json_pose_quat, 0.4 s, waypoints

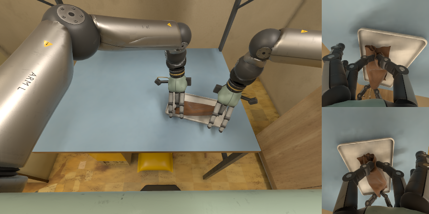R 471 -249 52, -1 9 -100, -94 33 4, 1, tips 0 -12 144, 23 93 136, 0 8 147, -23 93 136. L 518 -91 41, -26 -14 -95, 93 -28 -22, 0, tips 0 11 143, 23 -78 145, 0 -6 144, -23 -77 145. Base. Camera 128 -3 576, 57 0 -82, -1 -100 0
{"right": {"position": [0.471, -0.249, 0.052], "rotation": [0.023, -0.577, 0.816, 0.041], "gripper": 0.001, "thumb": [0.000, -0.012, 0.144], "index": [0.023, 0.093, 0.136], "middle": [0.000, 0.008, 0.147], "ring": [-0.023, 0.093, 0.136]}, "left": {"position": [0.518, -0.091, 0.041], "rotation": [0.025, -0.787, -0.598, 0.149], "gripper": 0.000, "thumb": [0.000, 0.011, 0.143], "index": [0.023, -0.078, 0.145], "middle": [0.000, -0.006, 0.144], "ring": [-0.023, -0.077, 0.145]}, "base": [0.000, 0.000, 0.000]}

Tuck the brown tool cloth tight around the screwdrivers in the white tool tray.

{"right": {"position": [0.470, -0.249, 0.058], "gripper": 0.000, "thumb": [0.000, -0.007, 0.143], "middle": [0.000, -0.001, 0.143], "ring": [-0.023, 0.093, 0.137]}, "left": {"thumb": [0.000, -0.012, 0.130], "middle": [0.000, 0.026, 0.123], "ring": [-0.023, -0.078, 0.145]}}
